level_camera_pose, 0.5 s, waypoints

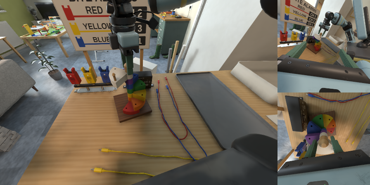R -42 186 309, 0 100 0, 40 0 -92, 45. L -358 92 5, 73 7 68, 67 -23 -70, 110. Base. Head -15 46. Camera 420, 0 72 69, 100 0 0
R490546327500600500540500408045 L410523251573507568567477430110 B500500500 E500500

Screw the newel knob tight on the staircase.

R490546327500600500600500501045 E499500
